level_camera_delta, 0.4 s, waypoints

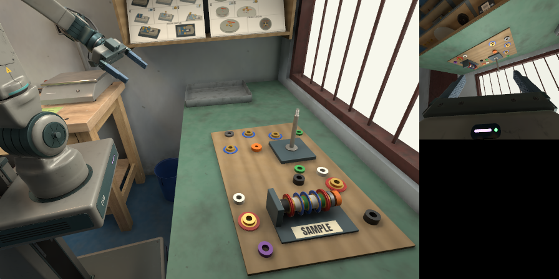R -268 188 747, 75 64 -17, 30 -11 95, 110. Base. Camera 521, -4 54 84, 100 7 0

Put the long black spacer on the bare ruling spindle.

R499499498500500500500 B570495413
